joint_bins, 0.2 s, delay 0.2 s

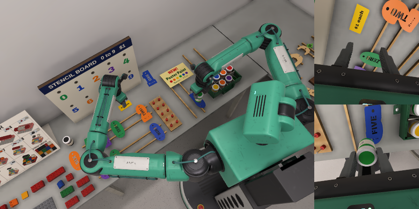R joints 96 19 -91 118 -85 88 -93, 422 10 149, 0 1 -100, 21 -98 -1, 40. L joints 87 65 -83 99 89 -94 -33, 581 416 135, 0 0 -100, -92 -39 0, 56. Torso joints 570. Base. Camera -45 404 1221, 43 -14 -89, -42 -90 -7

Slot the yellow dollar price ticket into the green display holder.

128 154 127 135 128 129 134 80 120 124 121 120 123 141 113 129 127 128 128 128
